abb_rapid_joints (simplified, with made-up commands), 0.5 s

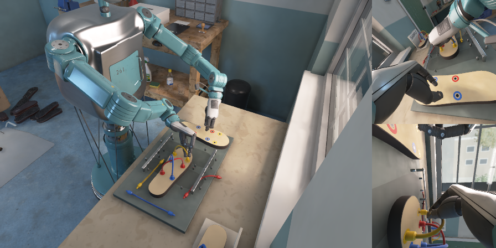R joints 83 13 -122 98 13 -101 82, 527 -140 78, 36 -65 -67, 93 24 26, 0, tips 15 41 126, 16 55 127, 6 45 63. L joints 57 25 -56 81 71 -62 -18, 527 64 74, -13 -7 -99, -50 86 0, 9, tips 15 -30 125, 16 -64 126, 7 -44 75. Torso joints 295. Base. Camera 806 -745 817, -33 68 -65, 89 46 3
T_ROB_R: MoveAbsJ [83.4,13.0,-121.7,98.1,12.6,-100.8,81.9], v10, fine, tool0;
T_ROB_R: g_MoveTo 0.0;
T_ROB_R: Set_thumb [14.9,40.9,126.1];
T_ROB_R: Set_index [16.1,55.1,126.5];
T_ROB_R: Set_middle [6.5,44.6,62.8];
T_ROB_L: MoveAbsJ [56.7,25.3,-56.5,80.5,71.2,-61.9,-18.4], v10, fine, tool0;
T_ROB_L: g_MoveTo 9.1;
T_ROB_L: Set_thumb [15.2,-30.0,124.7];
T_ROB_L: Set_index [15.6,-64.4,126.0];
T_ROB_L: Set_middle [6.5,-43.7,74.5];
Set_torso [294.9];
Set_base [0.0,0.0,0.0];

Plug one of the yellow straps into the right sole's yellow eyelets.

T_ROB_R: MoveAbsJ [84.1,18.8,-117.8,101.4,14.9,-93.1,83.0], v50, fine, tool0;
T_ROB_R: Set_thumb [16.9,65.5,116.8];
T_ROB_R: Set_index [20.1,31.5,117.3];
T_ROB_R: Set_middle [6.5,44.6,63.1];
T_ROB_L: MoveAbsJ [56.7,25.2,-56.5,80.4,71.3,-61.9,-18.5], v10, fine, tool0;
T_ROB_L: g_MoveTo 9.5;
T_ROB_L: Set_thumb [15.2,-29.2,124.7];
T_ROB_L: Set_index [15.1,-64.7,126.0];
T_ROB_L: Set_middle [6.5,-43.8,74.1];
